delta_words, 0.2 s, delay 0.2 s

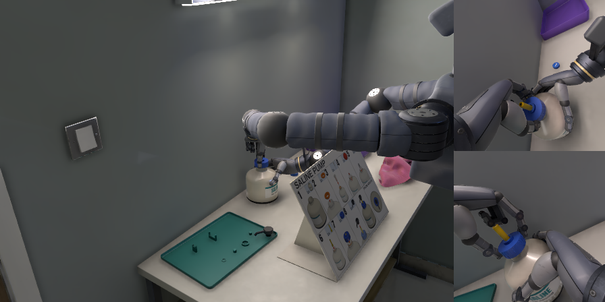R 95 690 1337, -83 39 -40, -44 0 90, 96, tips 15 -19 119, 21 109 122, 4 109 123, -13 108 121, -28 104 102. L 89 626 1337, -1 100 -1, -11 -1 -99, 43, tips 15 -14 125, 24 -74 126, 6 -71 125, -10 -43 56, -22 -42 51. Base. Camera 775, -2 40 92, 100 6 0

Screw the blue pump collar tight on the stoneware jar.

R away 1 tipaway 0t497511503i499486504m500494501r501492502l500501500 L right 5 down 1 away 2 cw 38 close 13t499500500i500499500m500499500r500501500l500500500 B500500500
